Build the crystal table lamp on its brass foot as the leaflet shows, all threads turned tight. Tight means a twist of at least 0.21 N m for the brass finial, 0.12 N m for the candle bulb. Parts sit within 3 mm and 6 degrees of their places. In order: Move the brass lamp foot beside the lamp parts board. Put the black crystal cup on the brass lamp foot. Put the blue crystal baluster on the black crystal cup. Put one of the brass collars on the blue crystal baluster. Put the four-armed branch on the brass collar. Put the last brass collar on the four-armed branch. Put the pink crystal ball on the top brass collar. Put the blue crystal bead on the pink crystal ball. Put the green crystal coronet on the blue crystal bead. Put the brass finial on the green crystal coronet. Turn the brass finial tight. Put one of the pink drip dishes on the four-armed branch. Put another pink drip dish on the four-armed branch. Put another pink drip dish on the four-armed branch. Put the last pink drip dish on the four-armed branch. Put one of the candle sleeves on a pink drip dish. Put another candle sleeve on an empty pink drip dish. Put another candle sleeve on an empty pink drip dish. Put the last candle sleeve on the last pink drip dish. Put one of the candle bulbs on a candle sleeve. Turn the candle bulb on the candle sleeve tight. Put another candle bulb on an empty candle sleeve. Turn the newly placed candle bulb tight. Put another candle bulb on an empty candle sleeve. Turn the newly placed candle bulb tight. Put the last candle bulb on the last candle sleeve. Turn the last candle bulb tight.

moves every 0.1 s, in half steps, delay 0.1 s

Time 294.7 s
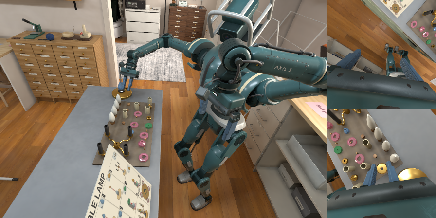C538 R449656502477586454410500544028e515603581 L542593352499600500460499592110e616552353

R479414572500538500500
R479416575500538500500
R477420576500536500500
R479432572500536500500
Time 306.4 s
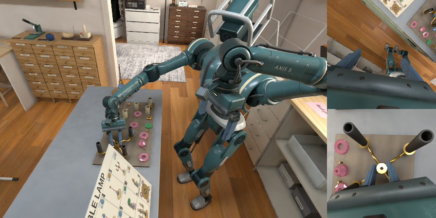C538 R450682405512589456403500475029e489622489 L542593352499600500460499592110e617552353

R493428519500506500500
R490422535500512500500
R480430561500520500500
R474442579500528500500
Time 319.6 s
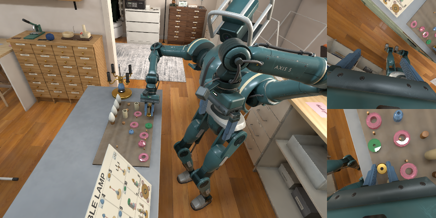C538 R487679464495589455401500511027e497613563 L542593352499600500460499592110e617551353

R467428548500526500500
R461440556500534500500
R453442562499538498500
R448438569500538500500
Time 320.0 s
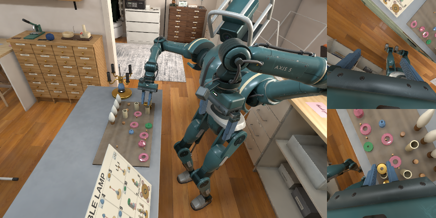C538 R480664475486589457405500531027e505607572 L542593352499600500460499592110e617552353

R448438572500540500500
R448438569500540500500
R448440569500540500500
R449442571500540500500
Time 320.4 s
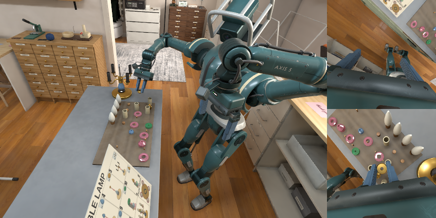C538 R469651489475589462418500557027e513603579 L542593352499600500460499592110e617552353

R449444573501540502500
R449446573501540502500
R448448572500540500500
R449454571500538500500
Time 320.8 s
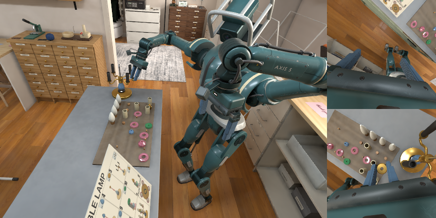C538 R458639505464589472437500578027e518601583 L542593352499600500460499592110e617552353

R451458572500538500500
R451462572500540500500
R454468570500538500500
R457474564501536502500
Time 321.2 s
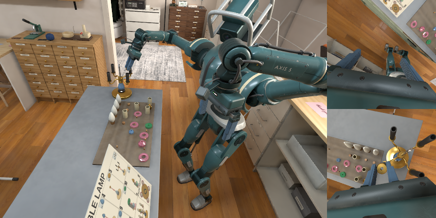C538 R448631520458589482462501592027e520600584 L542593352499600500460499592110e617552353

R464478553501530502500
R470482543500524500500
R479490531500516500500
R485494520500510500500
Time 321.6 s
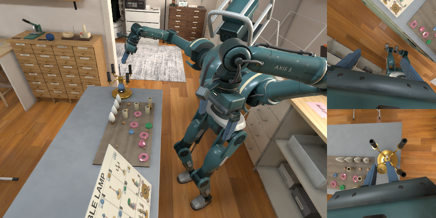C538 R441626531455589491481501598027e519600583 L542593352499600500460499592110e617552353

hold
hold
R500500500
hold
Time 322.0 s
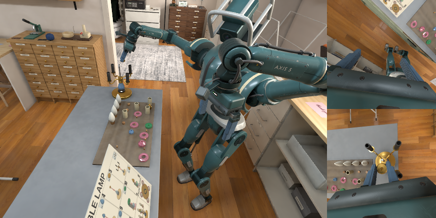C538 R439626532455589492484500599027e518600583 L542593352499600500460499592110e617552353

hold
R493504501
R484506500
R473512499
R467516498
R477520498
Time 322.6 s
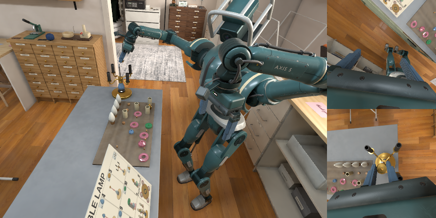C538 R435628532455589492484500599027e516600581 L542593352499600500460499592110e617552353

R489520499
R497518500
R500514500
hold
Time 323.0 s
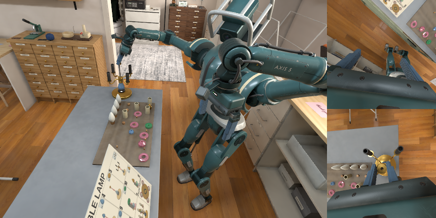C538 R433632532455589492484500599027e515601581 L542593352499600500460499592110e617552353

R500502500
hold
hold
R500506500
R500514500
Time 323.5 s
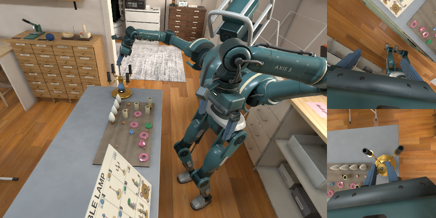C538 R433633532455589492484500599027e515601581 L542593352499600500460499592110e617552353

R500528500
R500540500
R500552500
R500558500
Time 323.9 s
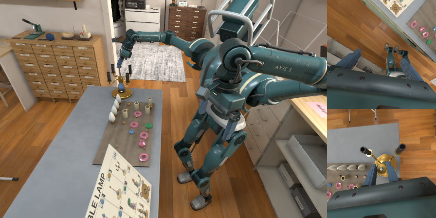C538 R433640532455589493484500599027e516602582 L542593352499600500460499592110e617552353

R500556500
R500552500
R500540500
R500530500
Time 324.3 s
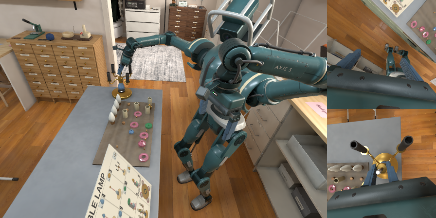C538 R433651532455589493484500599027e517603582 L542593352499600500460499592110e617552353

R500520500
R500516500
hold
hold
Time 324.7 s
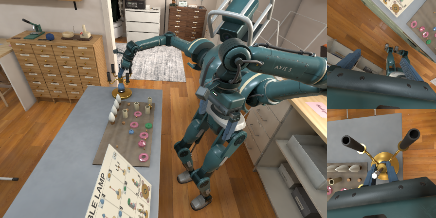C538 R433655532455589493484500599027e517603582 L542593352499600500460499592110e617551353

hold
R500504500502500499512
hold
R499500498500500500500
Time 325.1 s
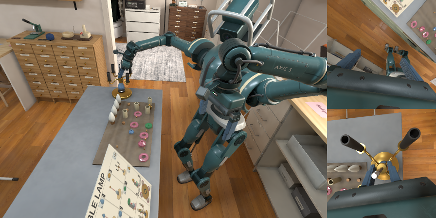C538 R433655532455589493484500599039e517603582 L542593352499600500460499592110e617552353

R500498500
hold
R503492500
R508482501
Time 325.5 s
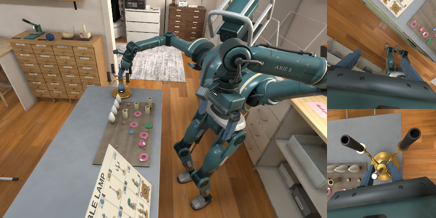C538 R433655532455589493484500599039e517603582 L542593352499600500460499592110e617552353

R515466503
R523452502
R532436494502504499500
R537428479500508497503
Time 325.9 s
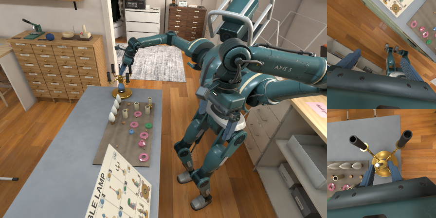C538 R438645532455589494485500599039e520602584 L542593352499600500460499592110e616552353

R537438448499516493500
R534456419500522490500
R532474404501526489500
R534488399501528489500
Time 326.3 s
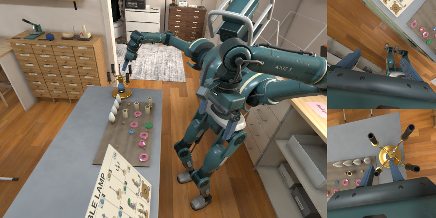C538 R445635517460592500499500600042e510602577 L542593352499600500460500592110e616551353

R536504400500528487500e424502428
R537518397500528487503e430502425
R535528401498528488500
R533536402497528490500
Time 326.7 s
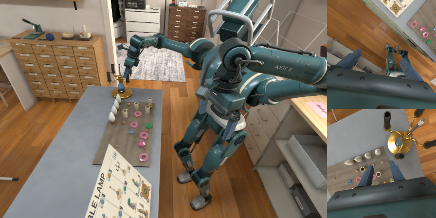C538 R453637496468595507520500598045e495603561 L542593352499600500460500592110e617551353

R535540404495528488500
R535542404495528488500e457508414
R535542401497528490500e463494414
R533540402495526491503e470496413
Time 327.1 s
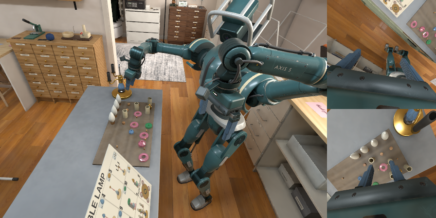C538 R460646475478597510540500592045e486605543 L542593352499600500460500592110e616552353

R533540402495526491500e476508411
R533544405494526489500e483522413
R533544402492528491500e488526411
R533542402492528491503
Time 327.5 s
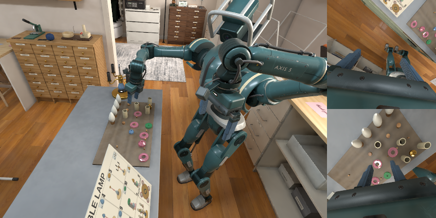C538 R467655455486599510557500582048e482608524 L542593352499600500460500592110e617551353

R535544401494526492500
R533546402492524494500
R532546404492526494500
R532546404491526492500
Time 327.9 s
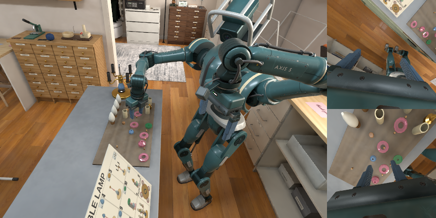C538 R474665434494600507572500570051e483614505 L542593352499600500460500592110e617551353

R531544406491526492500
R529542413491524495500
R524536428492518496500
R518532443493514498500
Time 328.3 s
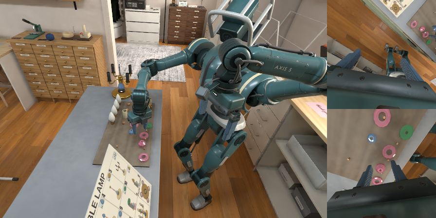C538 R480673416499600502582499557051e488619490 L542593352499600500460500592110e617551353

R511522463496510498500
R506514476497506500500
R501506489
hold
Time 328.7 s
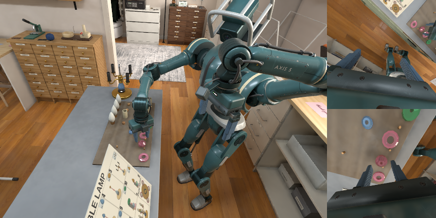C538 R482677411500600500585500552051e490621485 L542593352499600500460500592110e617551353

hold
hold
R500506500
R500514500
R500526500
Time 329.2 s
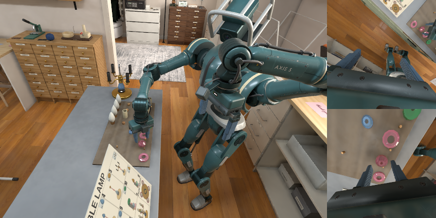C538 R482678411500600500585500552051e491621485 L542593352499600500460499592110e617551353

R500536500
R500538500
R500534500
R500526500
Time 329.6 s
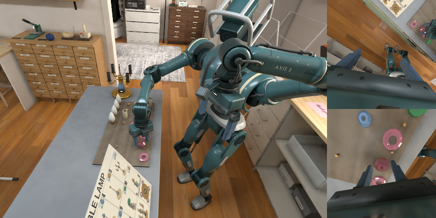C538 R482686411500600500585500552051e492625485 L542593352499600500460499592110e617551353

R500518500
hold
hold
R500500500500500500460
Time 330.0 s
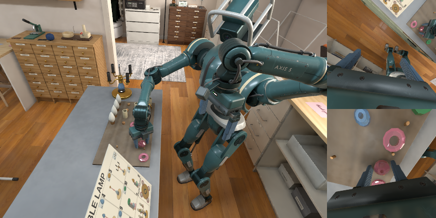C538 R482688411500600500585500552051e492626485 L542593352499600500460499592110e617551353

R500500500500500500460
R500500500500500500460
R500500500500500500460
hold
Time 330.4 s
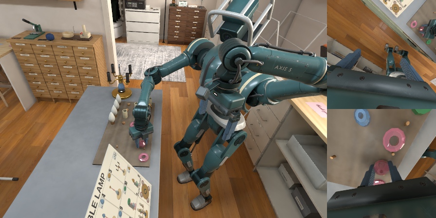C538 R482688411500600500585500553036e492626485 L542593352499600500460499592110e617551353

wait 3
R500492500
R500482500
R500464500
R500448503
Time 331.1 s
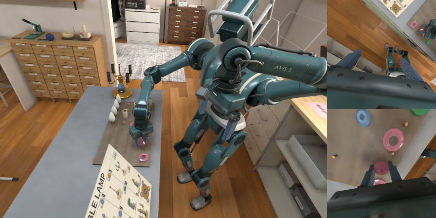C538 R482684411500600500585500552036e492624485 L542593352499600500460499592110e617551353

R495434519500496500500
R488432539500492500500
R476440564502486499500
R471454584502478499500
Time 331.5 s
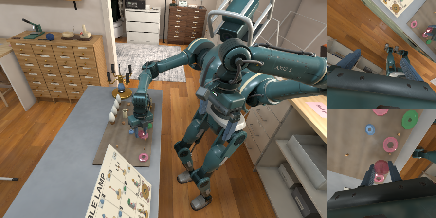C538 R479671418499600500582500557036e487618493 L542593352499600500460499592110e617551353

R467460595500476500500
R467460595500476500500
R465460596502476499500
R467460595502476499500
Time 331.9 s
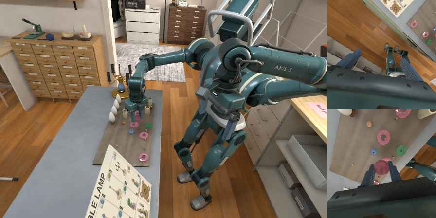C538 R472662438500600500571500571036e482614512 L542593352499600500460499592110e617551353

R467460595502476499500
R465462596502476499500
R467462595500476500500
R467462595500476500500
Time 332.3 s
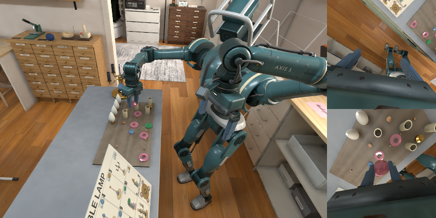C538 R465654458500600500557500582036e483610530 L542593352499600500460499592110e617551353

R465460596500476500500
R465462596502478499500
R467462595502478499500
R467460595500476500500
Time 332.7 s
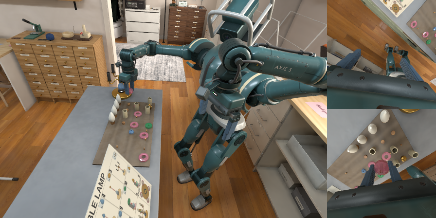C538 R458646478501600500542500591036e487606546 L542593352499600500460499592110e617551353

R467462595501476502500
R467462595501476502500
R467462595500476500500
R465462596500476500500
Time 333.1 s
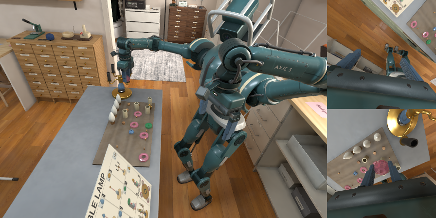C538 R451638499500600500526500597036e493603557 L542593352499600500460499592110e617551353

R465462596500476500500
R466462593500476500500
R469464591501478502500
R471470584501478502500
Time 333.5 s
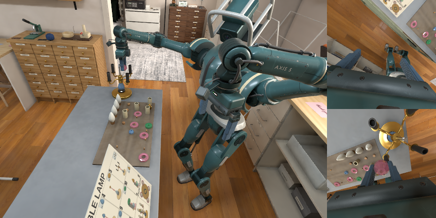C538 R444630518500600500509500600036e498601564 L542593352499600500460499592110e617551353

R475476573500482500500
R479482559502486499500
R485488538503490500500
R492494522501494502500
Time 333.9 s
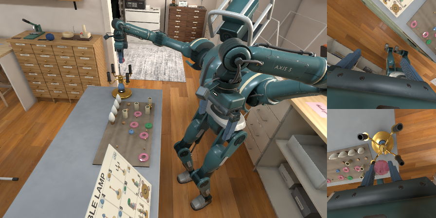C538 R439626531500600500498500600036e499599566 L542593352499600500460499592110e617551353

R498498510
hold
hold
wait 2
R494502499
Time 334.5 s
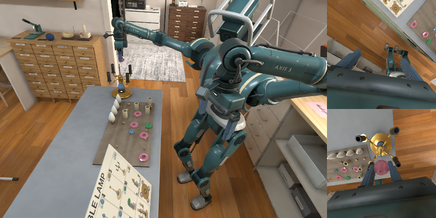C538 R439626532500600500497500600036e500599567 L542593352499600500460499592110e617551353

R487508500
R479514499
R477518498
R486518499
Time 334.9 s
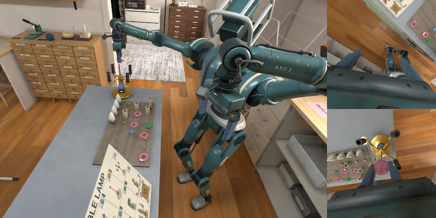C538 R435629532500600500497500600036e498599565 L542593352499600500460499592110e617551353

R494518499
R497516500
R500512500
R500508500
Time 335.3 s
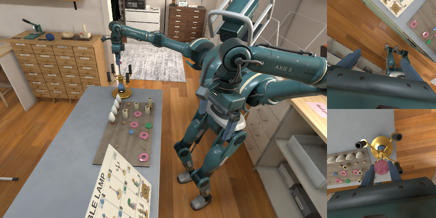C538 R435632532500600500497500600036e498600565 L542593352499600500460499592110e617551353

hold
hold
R500498500
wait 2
R500506500
R500518500
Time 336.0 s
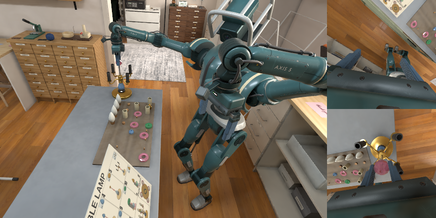C538 R435632532500600500497500600036e498601565 L542593352499600500460499592110e617551353

R500536500
R500548500
R500558500e509510511
R500558500
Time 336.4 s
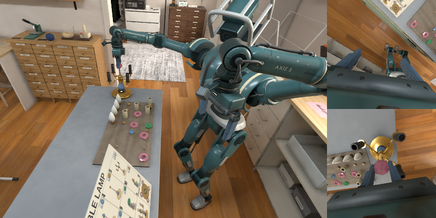C538 R435641532500600500497500600036e499603567 L542593352499600500460499592110e617551353

R499548498
R499536498
R499526498
R500518500
